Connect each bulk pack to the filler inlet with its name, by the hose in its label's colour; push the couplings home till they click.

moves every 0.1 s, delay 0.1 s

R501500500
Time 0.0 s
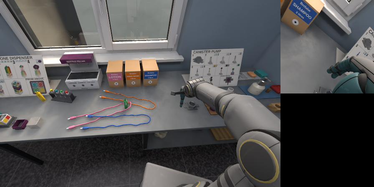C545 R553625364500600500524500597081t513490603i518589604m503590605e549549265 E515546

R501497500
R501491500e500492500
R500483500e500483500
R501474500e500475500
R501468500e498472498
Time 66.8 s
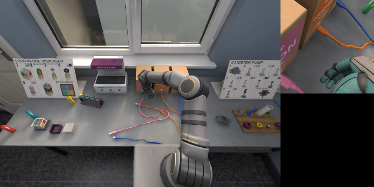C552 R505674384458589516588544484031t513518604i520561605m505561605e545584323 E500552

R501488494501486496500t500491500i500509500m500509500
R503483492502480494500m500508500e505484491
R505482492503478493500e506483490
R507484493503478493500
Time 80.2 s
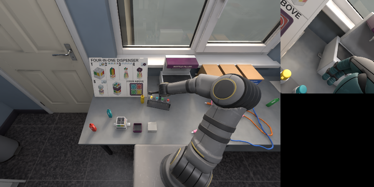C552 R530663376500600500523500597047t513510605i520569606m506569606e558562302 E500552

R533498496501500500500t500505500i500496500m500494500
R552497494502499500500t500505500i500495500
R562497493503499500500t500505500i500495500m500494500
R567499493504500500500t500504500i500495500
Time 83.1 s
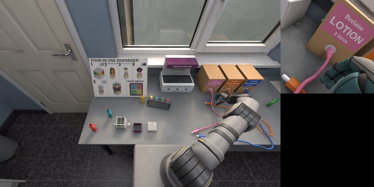C552 R636683376487599505523498597030t513518605i520560605m506560605e587599303 E500552

R496518500
R490512502
R484506505
R481502506
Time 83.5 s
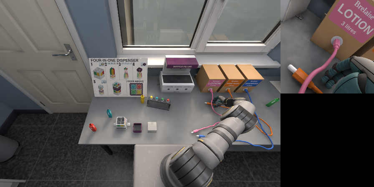C552 R635690376487599505524498597030t513518605i520560605m506560605e587603303 E500552

R481500505
R486500503
hold
hold
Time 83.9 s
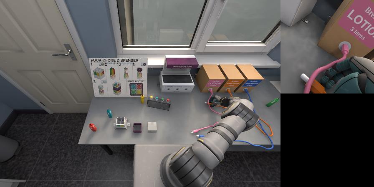C552 R629690377487599505524498597030t513518605i520560605m506560605e586599304 E500552

hold
Rt500500499i501500500
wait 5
Rt500504500i500495500m500496500
hold
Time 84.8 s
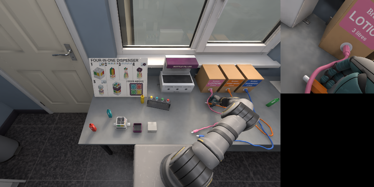C552 R629690377487599505524498597030t513518604i520561605m506560605e586599304 E500552

Rm500496500
Rt500503500i500495500m500496500
Ri500495500m500496500
Rt500503500i500495500m500496500
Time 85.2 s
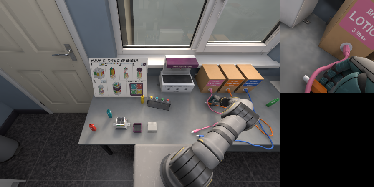C552 R629690377487599505524498597019t513523604i520554605m506555605e586599304 E500552

Rt500503500i500495500m500496500
Ri500495500m500496500
Rt500498500i500500499m500496500
Ri500500499m500495500
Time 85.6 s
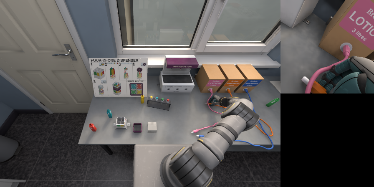C552 R629690377487599505524498597014t513524604i521551606m506550605e586599304 E500552

Rm500495500
Rt500504500i499499500m500499500
Rt501513497i499495499m499496498
Rt502522493i498491497m499493495
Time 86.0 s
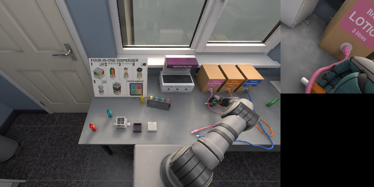C552 R629690377487599505524498597014t513523604i520550605m506548605e586599304 E500552

Rt501517495i499492498m499493497
hold
hold
Rt501516495
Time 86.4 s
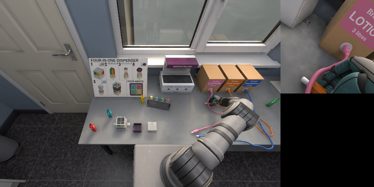C552 R629690377487599505524498597010t513526604i520550605m505547605e586599304 E500552

Ri498491497m500492496
hold
R506500499500500499500t502518494
R517499496500501498500
R528496493500502496500
R534492491500504493500i499490496
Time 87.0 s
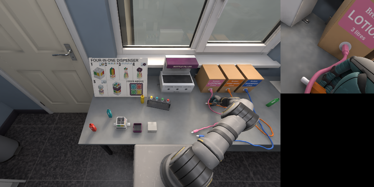C552 R631690377488599505524498597010t513526604i520549605m505547605e587600304 E500552

R529481492500505490500e503489493
R517465495500507487500
R502454499501511486500
R487450501501517486500
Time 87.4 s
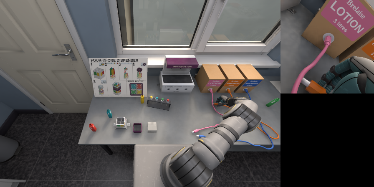C552 R641685375498600506529495595010t513526604i521549605m506547605e587598302 E500552

R474460502502522487500t502521493i497490497m499490496
R466473502503527488500t502523492i497489496m499489495
R462486502505528490500t502523491i497488495e479470499
R460493502506528492500t502524491i498487495m499488494e481481504
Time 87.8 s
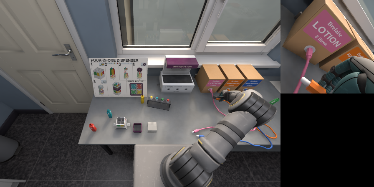C552 R634670375517598507553485584010t513526604i520549606m506547606e579576300 E500552

R460496503507527495500
R461497504507525498500
R463499504507523502500
R464501505507521506500
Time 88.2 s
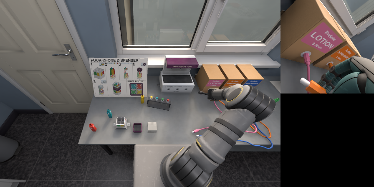C552 R621668376525597508575476562010t512526604i521548605m506547606e573572302 E500552

R465503506506520509500
R466506507506518512500
R467509507505517514500
R469511508504516516500
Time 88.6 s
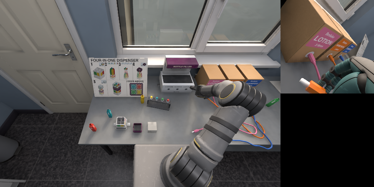C552 R610669378518598511587479544010t512526604i521548605m506547606e570572305 E500552

R469514508503515517500
R470516510503515518500
R471518510502516517500
R472519510501517515500
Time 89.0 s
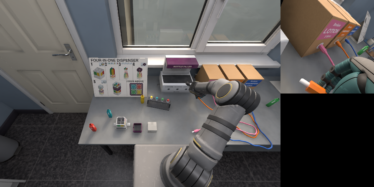C552 R599673380501599513596495526010t512526604i521548605m506547606e570575307 E500552

R473518510500517513500
R476516508499515510500
R483511506499511506500
R491506503
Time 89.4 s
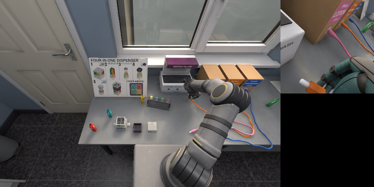C552 R590680383488598515599511506009t512526604i521548605m506547606e570581312 E500552

hold
hold
hold
hold
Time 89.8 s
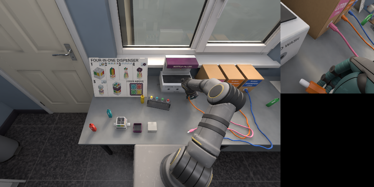C552 R587681384487598515599513501009t512526604i521548605m506547606e569583313 E500552

hold
hold
R501499508500505501500
R501498516499509502500
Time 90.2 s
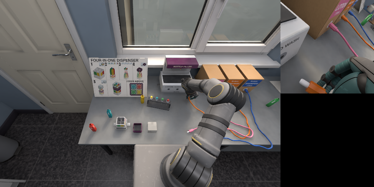C552 R587681384487598515599513501009t512526604i521548605m506547606e569583313 E500552

R501498522499512502500e498524513
R500498523499512502500
R501499521499509501500
R500499518
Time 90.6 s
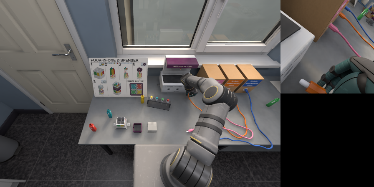C552 R588680392486598515598516487009t512526604i521548605m506547606e568591318 E500552

R500500514500502500500
R500500511
R500499509
R500500508
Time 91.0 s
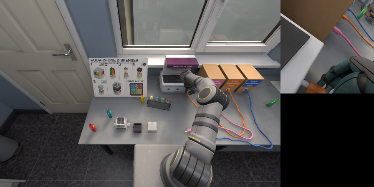C552 R588681396486598515598516485009t512526604i521548605m506547606e566595320 E500552

R499499508500501500500
R499499508
R498499508500502501500
R498499507
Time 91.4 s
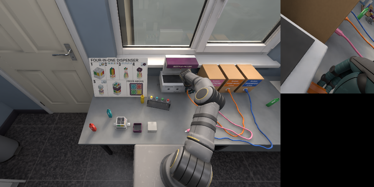C552 R587680398487598515597516484009t511526604i521548605m506548606e564597322 E500552

R498498508500502501500
R497498509500502500500
R497498510501502500500
R496499510501502500500
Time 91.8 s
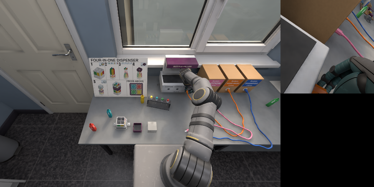C551 R587680400486598514597516481009t510527604i521548605m506548606e563600323 E500552

R496498511
R496498509501501501500
R497498508
hold
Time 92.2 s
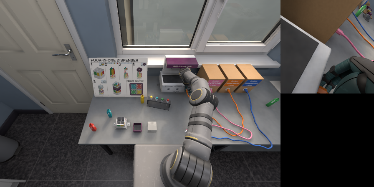C551 R587680401486598515596516478009t509528604i521549606m505549606e561602324 E500552

R499499504502498500500
R501500500502496499500
R501500499
hold
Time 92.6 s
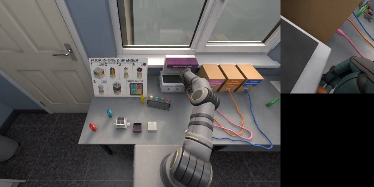C551 R587680400487598516597516481009t510527604i521549606m506549606e563600323 E500552

hold
hold
Ri496487495m499486493
Rt504516494i497493497m499492495
R500499501t503502498i500503499m499503498
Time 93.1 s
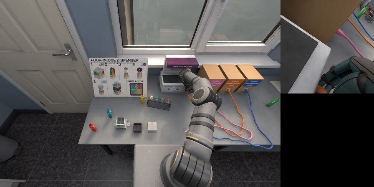C552 R587680400487598516597516482009t511527604i521549606m507548606e563600323 E500552

R500499501500499500500t502493500i501511500m499511499
Rt502491501i501512500m500512500
R501499500t502490501i499510500m499511500
Rt500495500i499504500m499504500
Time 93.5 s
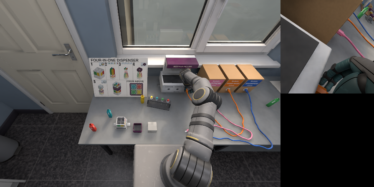C552 R587680400487598516597516482023t513522604i521557605m506557605e563600323 E500552

Rt500499500i499500500
hold
hold
R500498499
R502490495
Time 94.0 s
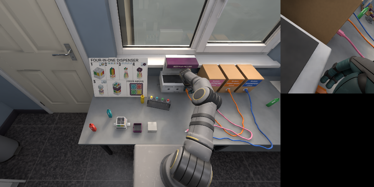C552 R587680400487598515597516482031t513518605i520560605m505561605e563600323 E500552

R503482489
R504478479
R502481470
R502486468e513466479
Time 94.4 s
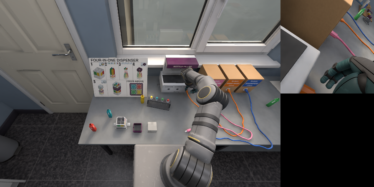C552 R588675396487598516597516482030t513518605i520560605m505561605e565593320 E500552

R501491473e511475482
R501495484
R500498492
hold
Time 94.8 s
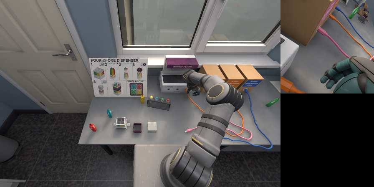C552 R589672387487598516597516483030t513518605i520560605m505561605e569584314 E500552

hold
hold
R502497491500494500500
R503495482500487499500
R504493472500480499500
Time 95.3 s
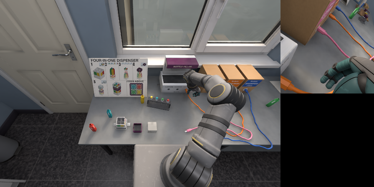C552 R589672385486598515598516488030t513518605i520560605m505561605e570581311 E500552

R504493469499478499500
R504494467497477499500
R504495467497477499500
R504497467496477499500
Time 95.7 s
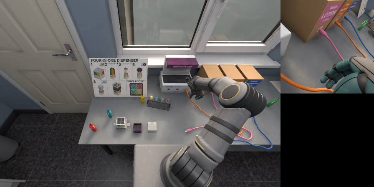C552 R590670375484598510598514511030t513518605i520560605m505561605e571573304 E500552

R505499467496477499500e504482473
R505501468496477500500
R505502468497477501500
R505503468498477501500
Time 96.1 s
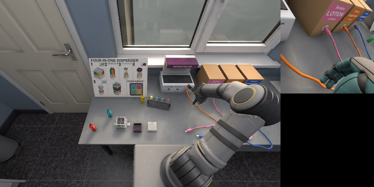C552 R592670364484599502592514536030t513518605i520560605m505561605e572566295 E500552

R505505467498477501500
R505506467499477501500
R506507467501477501500
R506507467503477501500e504494476
